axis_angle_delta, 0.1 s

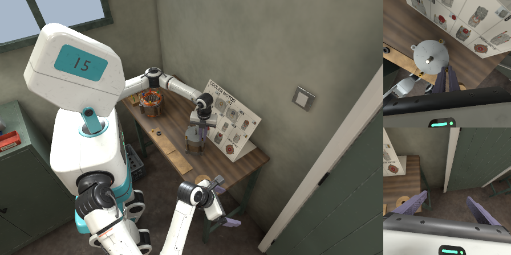R 490 -297 1021, 61 3 -79, 4 -100 0, 128. L 525 131 931, -1 0 -100, 88 -48 0, 9. Camera 243 -632 1891, 19 65 -73, 96 -28 0

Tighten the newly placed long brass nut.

right position: 0.0 0.0 0.0
left rotation: 0.00 0.00 -1.00 27.5; gripper: 0.0
